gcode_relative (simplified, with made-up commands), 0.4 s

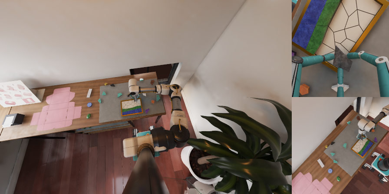R 482 26 931, -8 1 -100, 100 4 -8, 33, tips 0 -22 198, 21 12 199, -19 12 198. Base. Camera 37 -17 1970, 40 -6 -92, -17 -99 0

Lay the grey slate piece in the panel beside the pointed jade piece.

G91 G1 X-40.3 Y89.4 Z-13.7 A-2.5 B1.2 C-22.3 S18.4
